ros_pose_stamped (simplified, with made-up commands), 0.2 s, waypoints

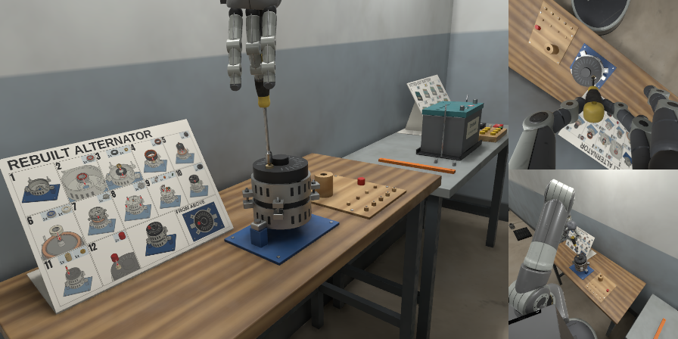R 592 -289 383, -7 -11 -99, 55 82 -13, 25, tips 0 -25 175, 30 96 176, 0 23 177, -30 95 177. Base. Camera 900 428 433, -34 -88 -31, -92 38 -7
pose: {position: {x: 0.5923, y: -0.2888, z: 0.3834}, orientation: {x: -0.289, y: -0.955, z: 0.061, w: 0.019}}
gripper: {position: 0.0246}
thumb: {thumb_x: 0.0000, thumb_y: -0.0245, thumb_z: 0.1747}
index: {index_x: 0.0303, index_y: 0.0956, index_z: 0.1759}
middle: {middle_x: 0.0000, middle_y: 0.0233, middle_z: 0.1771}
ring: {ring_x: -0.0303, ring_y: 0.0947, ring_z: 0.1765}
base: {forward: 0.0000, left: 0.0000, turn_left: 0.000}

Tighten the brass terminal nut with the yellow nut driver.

pose: {position: {x: 0.5787, y: -0.3113, z: 0.3834}, orientation: {x: -0.290, y: -0.957, z: -0.008, w: -0.003}}
gripper: {position: 0.0100}
thumb: {thumb_x: 0.0000, thumb_y: 0.0069, thumb_z: 0.1600}
index: {index_x: 0.0303, index_y: 0.0952, index_z: 0.1760}
middle: {middle_x: 0.0000, middle_y: -0.0246, middle_z: 0.1493}
ring: {ring_x: -0.0303, ring_y: 0.0944, ring_z: 0.1767}
base: {forward: -0.0004, left: 0.0000, turn_left: 0.000}
